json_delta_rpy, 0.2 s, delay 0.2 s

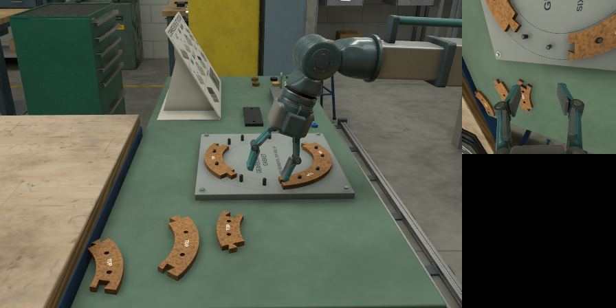R 783 82 85, 34 3 -94, -94 -2 -34, 61. Base. Camera 870 862 473, -2 -91 -42, -100 2 0

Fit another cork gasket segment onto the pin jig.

{"arm": {"position": {"x": 12.3, "y": 17.7, "z": -2.8}, "rotation": {"roll": 0.5, "pitch": 0.1, "yaw": -0.2}}}
